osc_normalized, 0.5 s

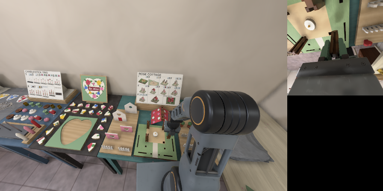R 349 -32 125, 0 -1 -100, -15 -99 1, 22. Base. Camera 24 163 766, 75 -3 -66, -4 -100 0

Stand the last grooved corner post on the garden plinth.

[-0.081, 0.133, -0.120, 0.000, 0.000, 0.000, 0.75, 0.000, 0.000, 0.000]
